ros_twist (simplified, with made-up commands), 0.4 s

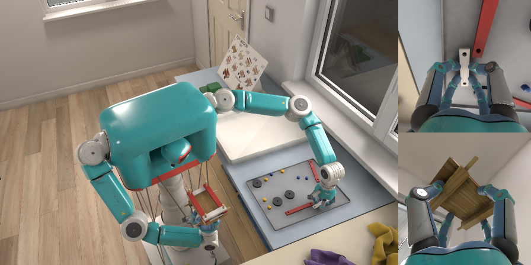R 384 0 303, -1 0 100, 100 0 1, 93, tips 0 -53 123, 39 0 123, 0 53 123, -41 0 124. L 451 527 16, 0 0 -100, -71 -71 0, 22, tips 0 18 122, 18 0 122, 0 -18 123, -18 0 123. Base. Camera 919 -254 1203, -66 31 -68, 48 88 -6

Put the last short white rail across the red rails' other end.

right_twist: {linear: {x: 0.000, y: 0.000, z: 0.000}, angular: {x: 0.00, y: 0.00, z: 0.00}}
right_gripper: {position: 0.078}
right_thumb: {thumb_x: 0.000, thumb_y: 0.000, thumb_z: 0.000}
right_index: {index_x: 0.000, index_y: 0.000, index_z: 0.000}
right_middle: {middle_x: 0.000, middle_y: 0.000, middle_z: 0.000}
right_ring: {ring_x: 0.000, ring_y: 0.000, ring_z: 0.000}
left_twist: {linear: {x: -0.002, y: -0.020, z: 0.122}, angular: {x: 0.00, y: -0.01, z: 0.00}}
left_gripper: {position: 0.006}
left_thumb: {thumb_x: 0.000, thumb_y: -0.003, thumb_z: -0.001}
left_index: {index_x: -0.004, index_y: 0.000, index_z: -0.002}
left_middle: {middle_x: 0.000, middle_y: 0.004, middle_z: -0.003}
left_ring: {ring_x: 0.004, ring_y: 0.000, ring_z: -0.003}
cmd_vel: {linear: {x: 0.000, y: 0.000}, angular: {z: 0.000}}
